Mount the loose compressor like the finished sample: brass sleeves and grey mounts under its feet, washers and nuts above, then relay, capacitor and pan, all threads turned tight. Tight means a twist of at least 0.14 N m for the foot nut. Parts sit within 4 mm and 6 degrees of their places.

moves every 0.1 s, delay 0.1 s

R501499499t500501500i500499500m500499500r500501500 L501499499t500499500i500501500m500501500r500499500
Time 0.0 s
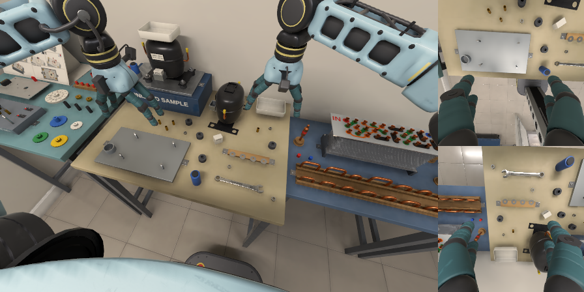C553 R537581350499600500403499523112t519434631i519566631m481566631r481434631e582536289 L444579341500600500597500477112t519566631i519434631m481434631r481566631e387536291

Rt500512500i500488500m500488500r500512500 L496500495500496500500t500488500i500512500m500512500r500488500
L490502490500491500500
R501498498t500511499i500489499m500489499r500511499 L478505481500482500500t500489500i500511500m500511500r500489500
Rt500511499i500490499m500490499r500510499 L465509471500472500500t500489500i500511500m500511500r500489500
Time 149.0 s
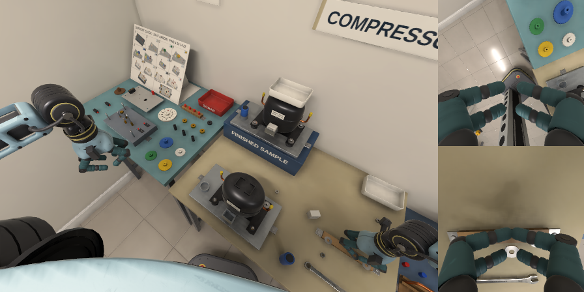C553 R611668272500600500578500437000t519495609i519508609m481516609r481486609e625558220 L420613324500600500590500544014t519515609i519485609m481485609r481515609e374558262

R439480508500544500500
R430491510500550500500e500516531
R427496510499552501500
R426497511500553501500
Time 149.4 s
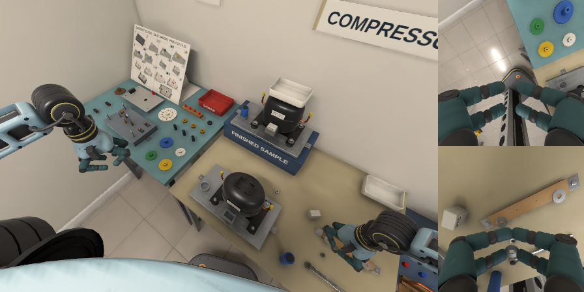C553 R594660275500600500545500411000t519495609i519508609m481516609r481486609e625559222 L420613324500600500590500544014t519515609i519485609m481485609r481515609e375558262

R425498510500554500500
R425498510500554500500
R425498510500554500500
R425499510500554501500e472540551
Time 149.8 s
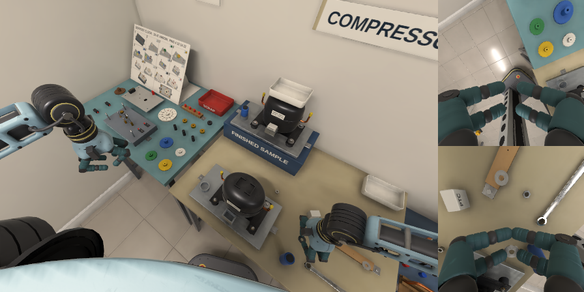C553 R570659278501600500489500401000t519495609i519508609m481516609r481486609e623568237 L420613324500600500590500544014t519515609i519485609m481485609r481515609e375558262

R425499510500554501500e465541549
R425499510501553501500e458542546
R428499509501551500500t500500499
R442504507501542501500
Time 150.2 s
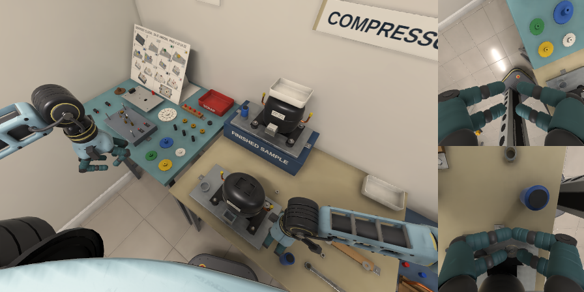C553 R547659282500600500436500423000t519495609i519508609m481516609r481486609e613581253 L420614323500600500590500544014t519515609i519485609m481485609r481515609e375558262

R459509504500530501500
R477509502500517501500
Rt500502499
hold
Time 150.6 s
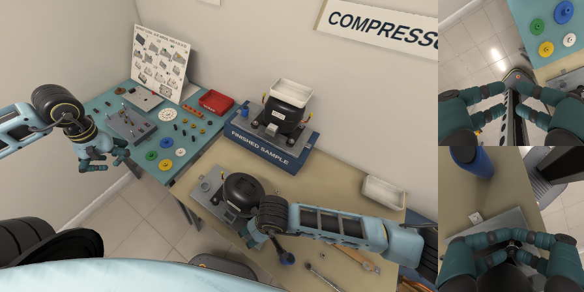C553 R531661284500600499412500453000t519494608i519507609m481516609r481486609e602591260 L420614323500600500590500544014t519515609i519485609m481485609r481515609e375558262

hold
hold
Rt500501499
Ri500499499
hold
R502499499
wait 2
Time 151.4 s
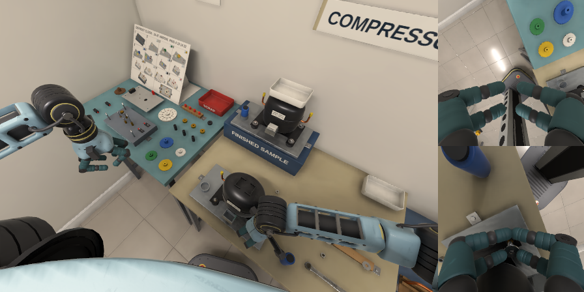C553 R530662284500600500411500455000t519494608i519508609m481516609r481486609e601592260 L420614323500600500590500544014t519515609i519485609m481485609r481515609e375558262

hold
R502503498
R503505498
R503507498
R502508498
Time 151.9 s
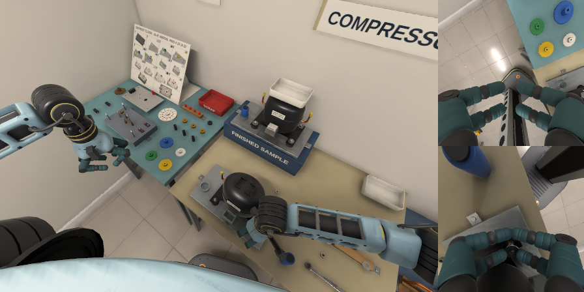C553 R531662284500600500411500455000t519494608i519508608m481516609r481486609e601592260 L420614323500600500590500544014t519515609i519485609m481485609r481515609e375558262

hold
hold
hold
hold
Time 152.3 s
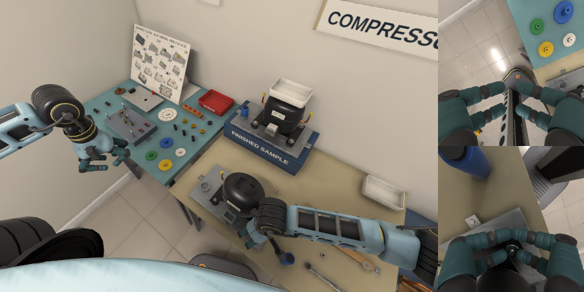C553 R531664284500600500411500455000t519494608i519508608m481516609r481486609e601593260 L420614323500600500590500544014t519515609i519485609m481485609r481515609e375558262

R501503499
R501506499
hold
hold
hold
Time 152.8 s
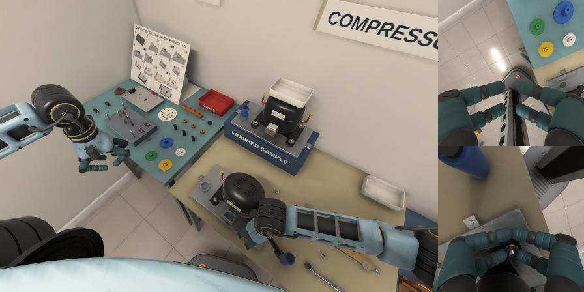C553 R531666284500600500411500455000t519494608i519508608m481516609r481486609e601593259 L420614323500600500590500544014t519515609i519485609m481485609r481515609e375558262

hold
R500500499
Rt500497501i500502500m500498499r500501499
R500499499t500491501i500507501m500501500r500498500
Rt500488501i500510501m500502500r500496500
Rt500491500m500503500r500496500
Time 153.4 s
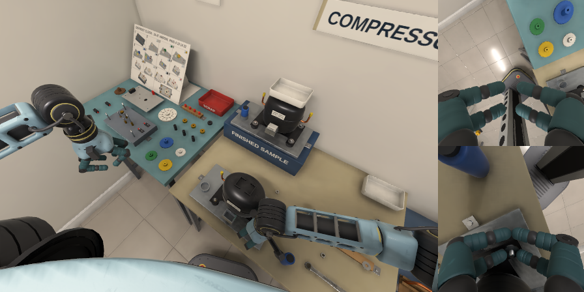C553 R531666284500600500411500455003t519491609i519510609m481515609r481486609e601593259 L420614323500600500590500544014t519515609i519485609m481485609r481515609e375558262

Ri500505500m500502500
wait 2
R501500499
hold
R501499499
R501492498
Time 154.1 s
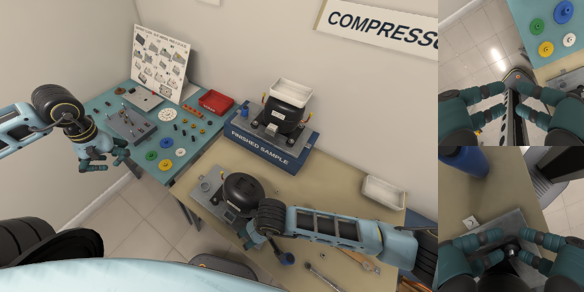C553 R531666284500600500411500455020t519482609i519518609m481518609r481482609e601593259 L420614323500600500590500544014t519515609i519485609m481485609r481515609e375558262

R503483496
R512474490500494500500
R524470485500486500500
R541477483500475500500
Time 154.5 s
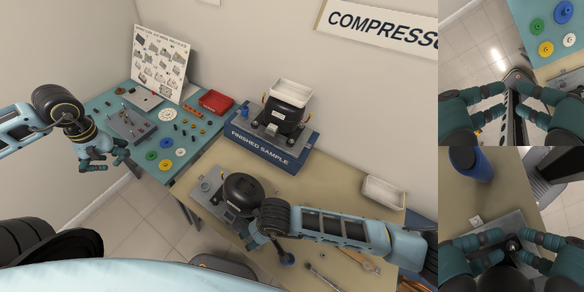C553 R532662283500600500411500454020t519482609i519518609m481518609r481482609e603592259 L420614323500600500590500544014t519515609i519485609m481485609r481515609e375558262

R555486484500466500500
R564495486500460500500e542456462
R567498487500457500500
R567499487500456500500
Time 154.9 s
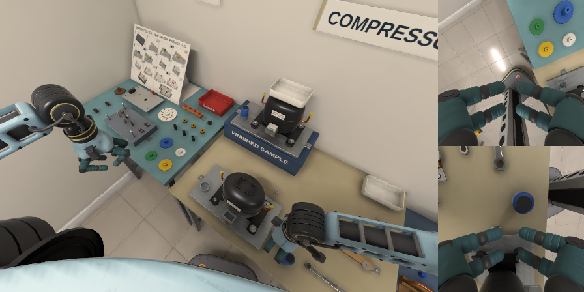C553 R547656278500600500431500428020t519482609i519518609m481518609r481482609e615581250 L420614323500600500590500544014t519515609i519485609m481485609r481515609e375558262

R567499487500456500500
R567499487500456500500
R568500487500456499500
R568500487500455499500
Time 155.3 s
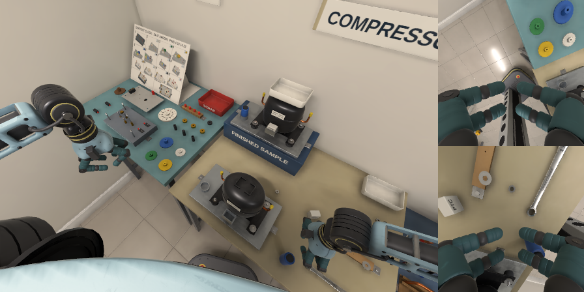C553 R568656275499600500472500404020t519482609i519518609m481518609r481482609e624567234 L420614323500600500590500544014t519515609i519485609m481485609r481515609e375558262

R568500488501455499500
R568500488501455500500
R568500488501455500500
R568499487501455500500
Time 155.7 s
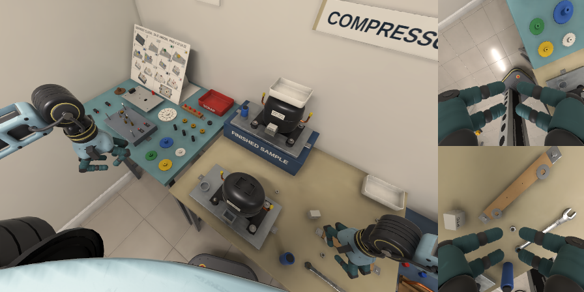C553 R589656271499600500520500402020t519482609i519518609m481518609r481482609e625557219 L420614324500600500590500544014t519515609i519485609m481485609r481515609e375558262

R567501487500456499500
R563508488500458499500
R556517490501463499500
R539524493501474499500
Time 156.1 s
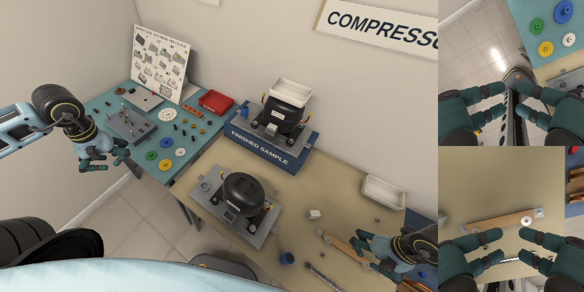C553 R611657267499600500563500422020t519482609i519518609m481518609r481482609e624552211 L420613324500600500590500544014t519515609i519485609m481485609r481515609e375558262

R523526495501485499500
R510519497
hold
R500504499
